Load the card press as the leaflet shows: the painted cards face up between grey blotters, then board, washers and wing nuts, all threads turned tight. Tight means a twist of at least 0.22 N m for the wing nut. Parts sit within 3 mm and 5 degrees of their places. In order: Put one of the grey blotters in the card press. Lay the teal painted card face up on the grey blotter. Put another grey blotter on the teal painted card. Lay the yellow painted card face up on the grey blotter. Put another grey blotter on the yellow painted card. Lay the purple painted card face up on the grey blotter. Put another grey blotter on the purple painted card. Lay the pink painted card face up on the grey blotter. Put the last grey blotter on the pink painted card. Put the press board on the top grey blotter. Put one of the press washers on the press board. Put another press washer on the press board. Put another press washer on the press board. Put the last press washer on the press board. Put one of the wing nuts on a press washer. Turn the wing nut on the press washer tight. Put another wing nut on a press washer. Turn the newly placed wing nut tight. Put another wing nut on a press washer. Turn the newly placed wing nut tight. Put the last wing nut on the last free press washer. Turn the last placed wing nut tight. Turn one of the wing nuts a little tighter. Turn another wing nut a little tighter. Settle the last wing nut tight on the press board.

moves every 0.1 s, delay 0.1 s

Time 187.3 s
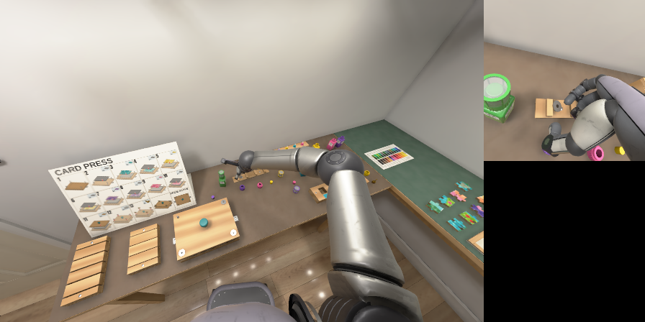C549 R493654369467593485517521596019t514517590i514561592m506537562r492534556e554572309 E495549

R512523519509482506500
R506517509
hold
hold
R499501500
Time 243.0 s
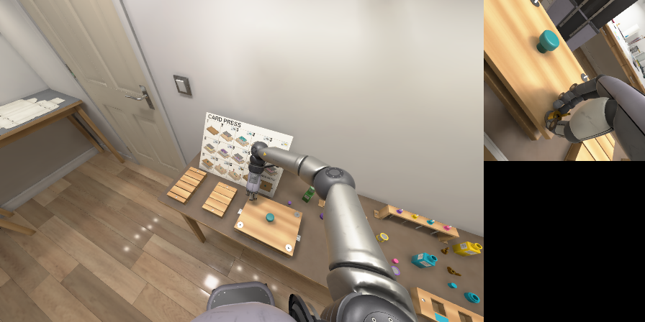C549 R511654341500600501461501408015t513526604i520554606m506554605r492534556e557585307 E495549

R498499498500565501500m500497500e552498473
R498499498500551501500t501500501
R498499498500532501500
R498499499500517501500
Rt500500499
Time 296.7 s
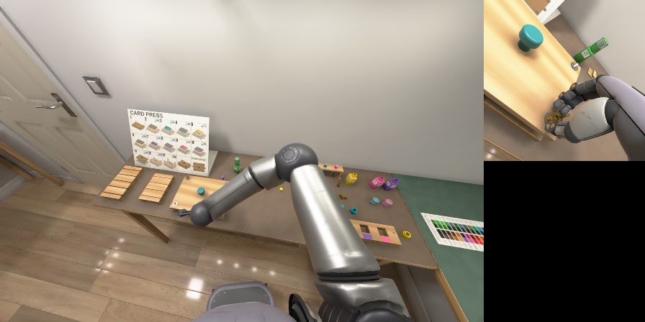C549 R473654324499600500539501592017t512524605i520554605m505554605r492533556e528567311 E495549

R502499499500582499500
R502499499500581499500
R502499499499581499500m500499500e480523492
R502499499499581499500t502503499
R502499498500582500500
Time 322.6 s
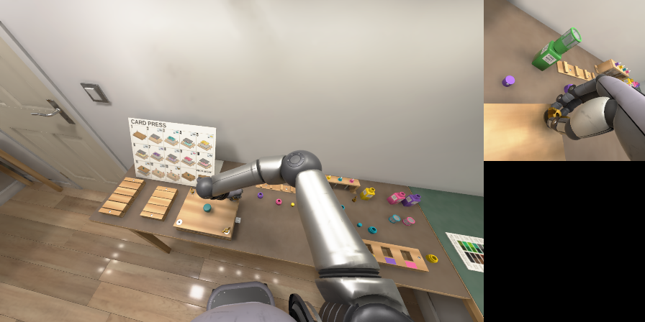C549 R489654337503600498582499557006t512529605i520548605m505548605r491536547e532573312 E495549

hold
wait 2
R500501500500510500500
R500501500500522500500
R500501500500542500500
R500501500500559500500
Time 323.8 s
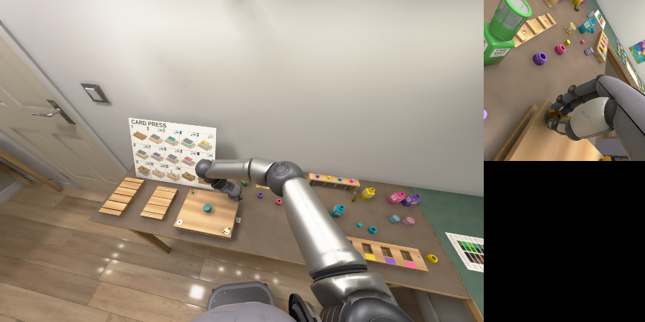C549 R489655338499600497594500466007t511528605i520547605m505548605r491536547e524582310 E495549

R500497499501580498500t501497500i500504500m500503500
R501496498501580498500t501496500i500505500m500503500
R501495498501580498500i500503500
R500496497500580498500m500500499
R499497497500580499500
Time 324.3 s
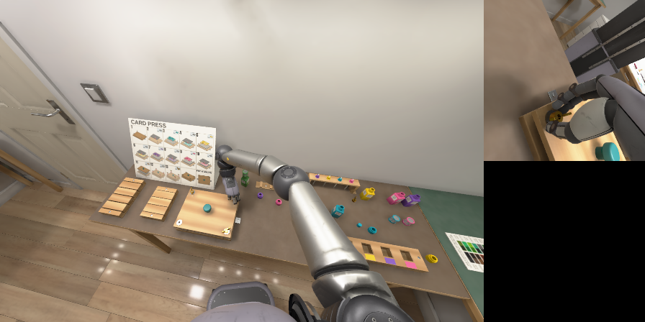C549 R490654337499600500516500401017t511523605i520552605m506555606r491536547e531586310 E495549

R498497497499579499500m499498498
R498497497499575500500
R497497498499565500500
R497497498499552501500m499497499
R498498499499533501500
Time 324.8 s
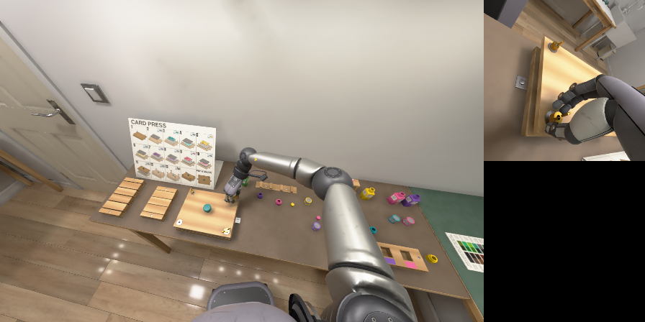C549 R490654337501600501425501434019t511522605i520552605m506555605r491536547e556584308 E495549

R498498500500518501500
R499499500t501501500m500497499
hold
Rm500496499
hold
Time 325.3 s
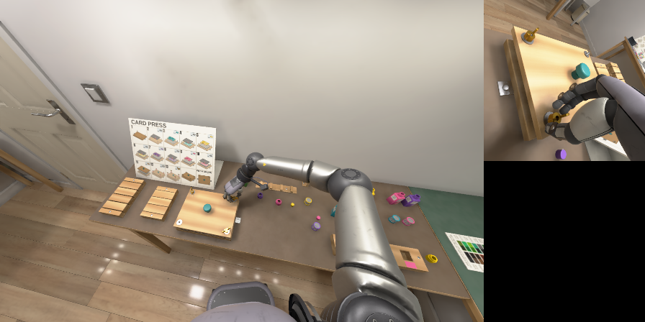C549 R489653336500600500409500459018t511522605i520552605m505554605r491536547e563583306 E495549

R499499500500498500500t500499499i500503500m500499499r500499502
R500497500500490500500t501500499r500499504
R500494500500478500500r500499504
R500490501500461500500m499499499r500499505
R500488501500445500500m499500500
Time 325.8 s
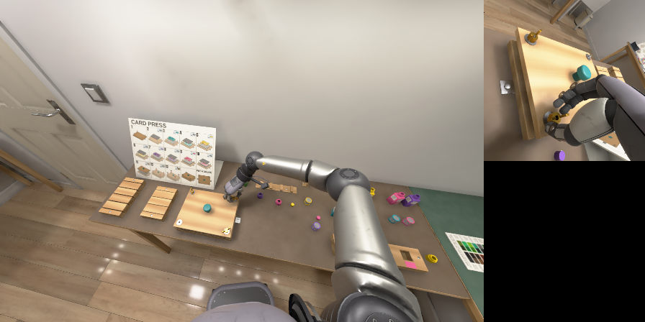C549 R489653337500600500412500452020t512522604i520555605m506554605r491535550e561583306 E495549

R500488501500432500500i500501500r501499504
R499490501500424500500m500501501
R499493500499419500500
R499495500499417499500m501501500
R499497500499416499500
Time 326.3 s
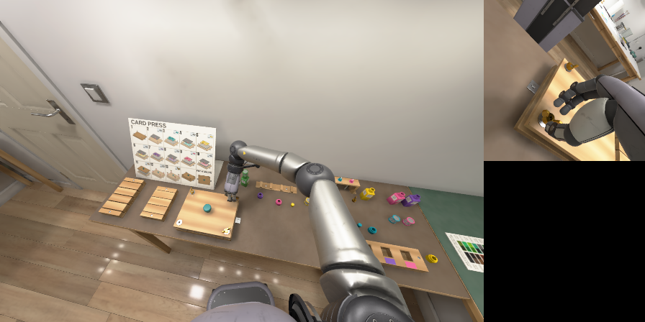C549 R490649337499600501479501402020t512523604i520556605m505555605r492534555e541583311 E495549

R498498501500416499500
R498498501500416499500e471479498
R498498501500417499500
R499499501500417499500
R499499500499417499500
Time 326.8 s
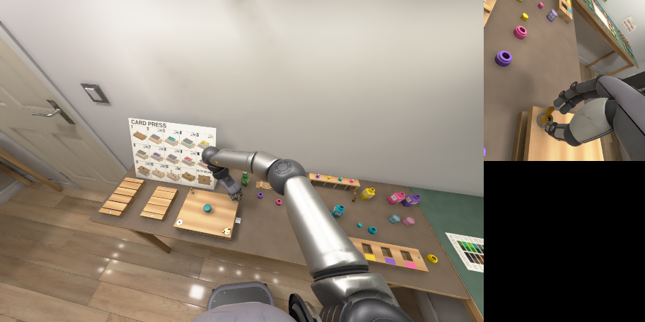C549 R489649338499600501579501439020t512523604i520556605m506555605r492534556e525578310 E495549

R499499499499416499500
R498499499499416499500
R498499498499417499500
R498500497499417500500
R498500496499417500500
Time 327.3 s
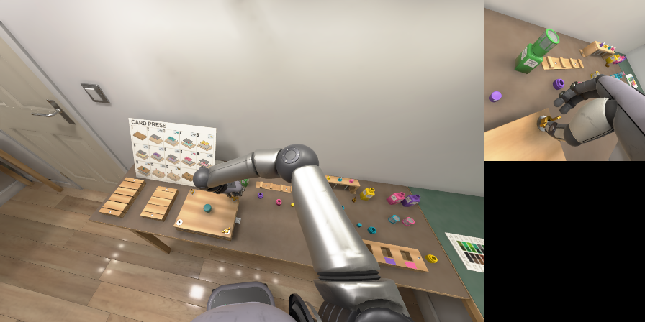C549 R489649339500600500590500544020t512523604i520556605m506555605r492534556e529566311 E495549

R498499496499416500500
R498499495500416500500
R499499495500416500500
R499499494500417500500
R500499495500417500500
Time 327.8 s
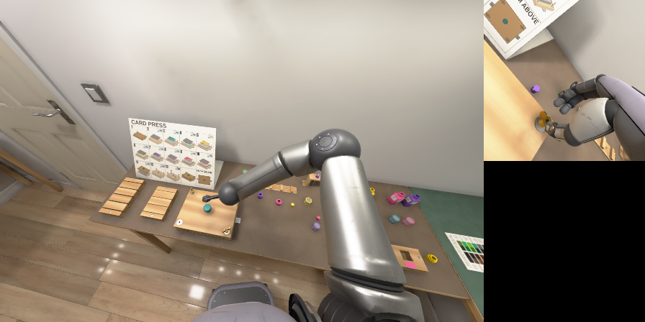C549 R488649338500600500500500600020t512523604i520556605m506555605r492534556e545555309 E495549

R500499496500417500500
R501499497500416500500
R502499498499416500500
R502499498499416500500t501502500i500498500m500498500e478502505
R503499498499416500500t501503500i499500500m499499500
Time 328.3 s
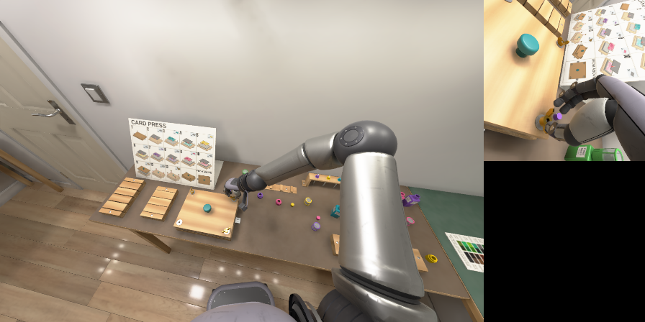C549 R488649337500600501410500544020t512523604i520556605m506555605r492534556e551548306 E495549

R503499498499416500500i500498500m500499500
R503499498499416499500t500503500i500499500m500498500
R503499499499419499500t500500501m500499500e454532510
R502501499499428499500t500503500m500498500
R501503499499442499500t500499500m500501500
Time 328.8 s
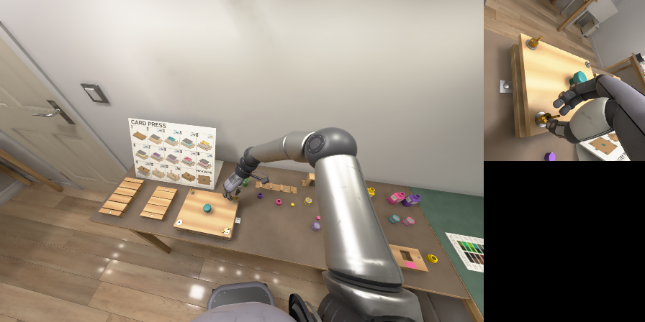C549 R489649337500600501422501438015t513526604i520554605m505553605r492534556e539556310 E495549

R500503499499462500500m500501500
R500502498499480500500
hold
hold
hold
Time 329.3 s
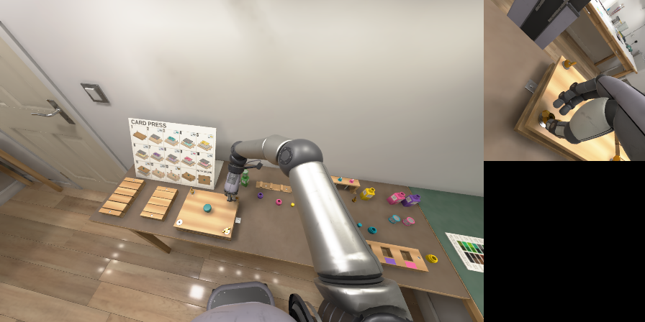C549 R490650337500600500464500407016t513525604i520554605m505554605r492534556e529564311 E495549

hold
R500504499500502500500
R500509499500506500500
R500510499500517500500
R499507499500531500500
R499504498501549500500
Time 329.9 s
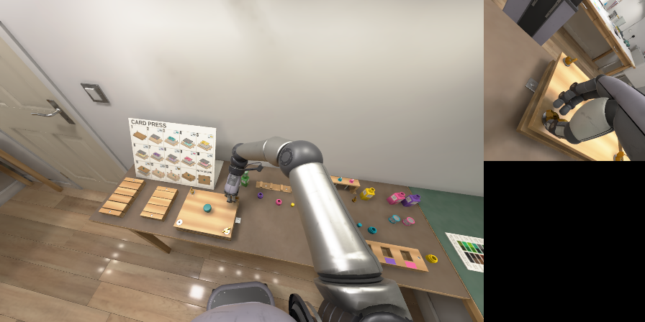C549 R490653337500600500456500410016t513525604i520554605m505554605r492534556e529565311 E495549

R499501498501565500500
R498500498500575500500
R498498498500580500500
R498498499500582500500
R498499500500583500500t501503499m500499499
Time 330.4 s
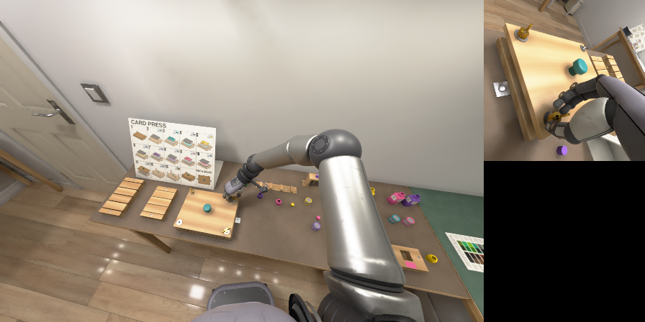C549 R489653336500600500403500477017t512524604i520554605m506555605r492534556e543556309 E495549

R498499501500583500500t501508498i499498500m500497499r500500498
R499499501500583500500t502510498i499497500m499496499e524513498
R500499501500582499500t502511497i499497499m499496499r500500497
R500499501500582499500t502509498i500498499
R500499501501582498500t502506499i500501500m500499500r500500498e479524510
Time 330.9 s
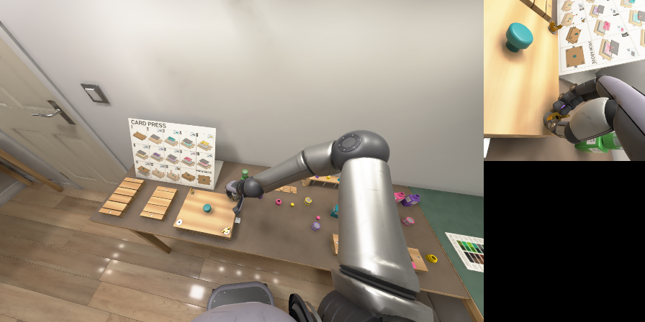C549 R488654337499600499436500577012t512527604i519551604m505553605r492534553e554555307 E495549

R500499502501582498500t501503500r500500498
R500499502501583498500t501501500i500502501r500500498
R500499502501583499500t500501500i501502501m500500499r500501498
R500499501501583499500t500501499r500501500e454532506
R501500500501582499500t501501499i500501500m500501500r500500501
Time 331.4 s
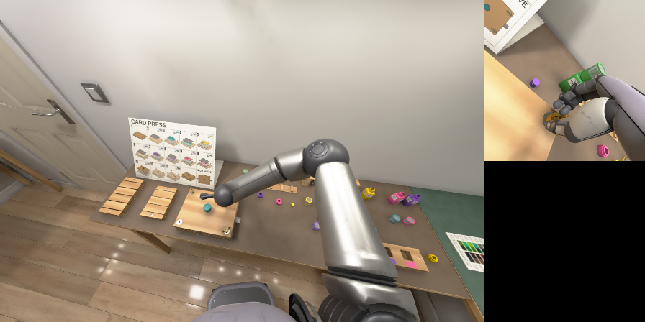C549 R489653338499600499540501592015t512525605i520553605m505553605r492535550e542564311 E495549

R501500499501582499500i500501500r500500502
R501500499501582499500r500499502
R501499499500582499500t503505499i500499500m500499500
R501500499500583499500t503508498i500498499m500497499r500500499e473524495
R501500498500583499500t503508498i500497499r500500498
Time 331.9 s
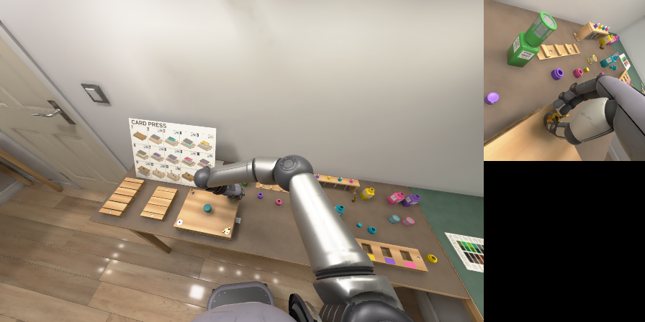C549 R489654338500600500600500506016t511526604i520553605m505554605r492534552e529577311 E495549

R501499499500583499500m500496499
R501499498500582500500t502505499m500497499r500500498
R501499498500582500500
R501500497500582500500t501502500i500501500
R501500497500582499500t501501500m500499500r499501500
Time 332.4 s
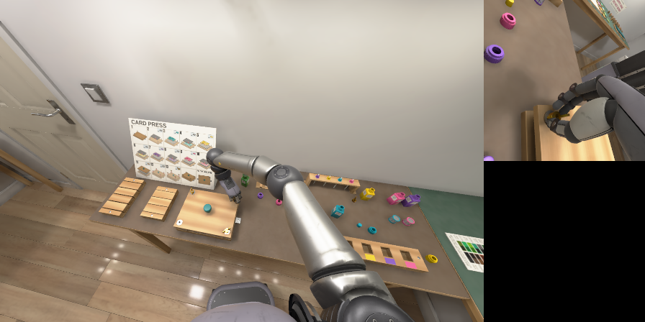C549 R490654337500600500550500413011t513528603i520551604m506553605r492534549e525584309 E495549

R500500497500582499500
R500499497500582499500t501501500i500501501r500500501
R499499498500581500500
R499499497500578500500t502500500i500501500r500500502
R498499498499567501500i500501500
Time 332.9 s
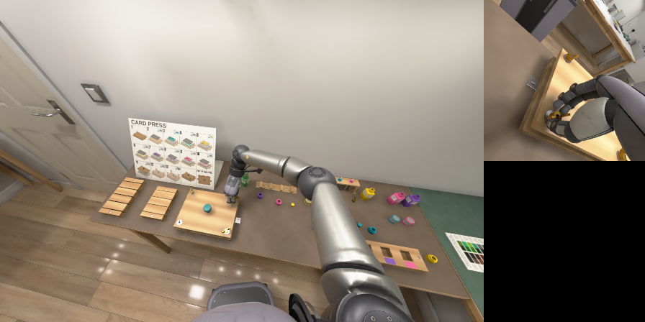C549 R490654337501600501447501415013t512527604i520553605m506554605r492534550e546586310 E495549

R498499498499552501500t501499500m499499500r500500502
R498499498500533501500
hold
R499499499t502501500r500500501
R499499499500502500500t502502500
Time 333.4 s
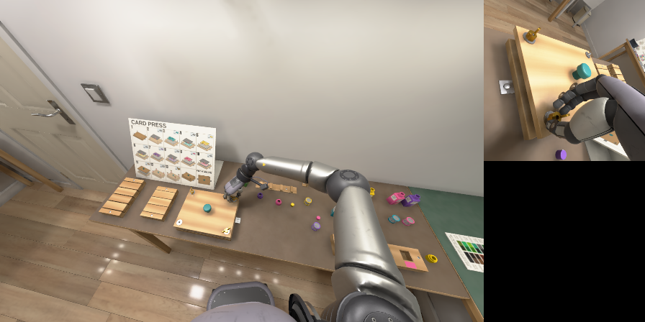C549 R489654337500600500409500458015t512526604i520554605m505554605r492535552e562584306 E495549

hold
Rt501502500m500498499
R499499499500499500500t501501500m500499499
R500497499500490500500m500499500
R500494500500478500500t500499500i500501500m500501500
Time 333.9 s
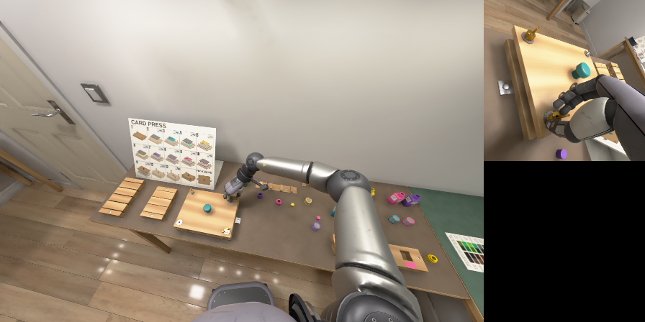C549 R489654337500600500409500458015t513526604i520554605m505554605r492535553e563584306 E495549

R500490500500460500500t500498500m500502500
R500488501500445500500
R499488500500433500500t500498500i500501500r500500501
R499490500500426500500r500499502
R499493500500423500500t500499500
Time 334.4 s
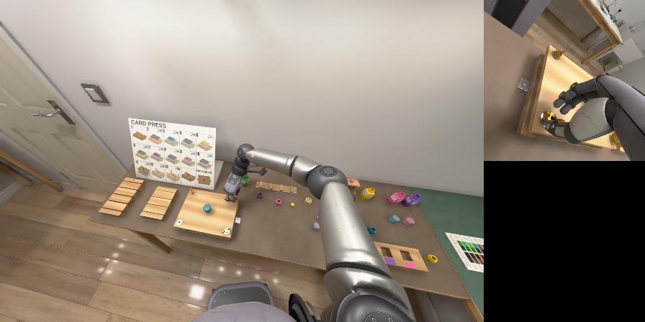C549 R490651337500600500449500414019t512524604i520555605m505556605r492534554e551584309 E495549

R500496501499421500500
R499497501499420499500
R499497501500420499500
R498498501500420499500e470481498
R499498501500420499500
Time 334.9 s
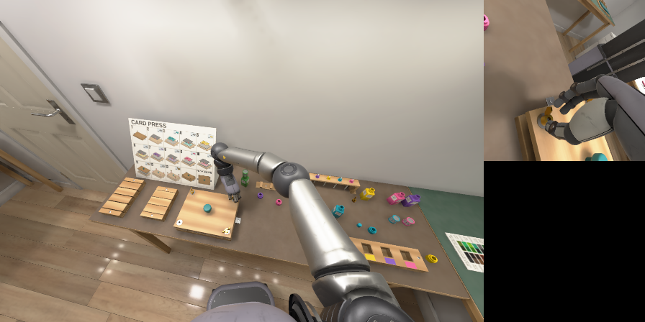C549 R490649337500600500550500413019t512524604i520555605m505556605r492534555e529583310 E495549

R499499501500420499500
R499499500499421499500
R498499500499421499500t501505499i500498500m500498499
R498499499499421499500t500501500m500498500
R498499499499421500500t500505499m500498499
